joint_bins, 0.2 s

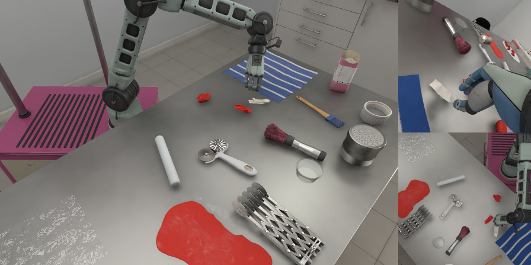R joints 16 16 13 93 -39 77 106, 834 -219 68, 1 5 -100, -13 -99 -5, 19, tips 13 23 105, 17 55 106, 3 56 105, -11 55 102, -23 57 92. Camera 626 -1106 697, -1 71 -71, 100 1 0

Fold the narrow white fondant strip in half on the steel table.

131 123 130 135 124 114 113 62 128 128 128 128 128 128 128 128 128 128 128 128 128 128 128
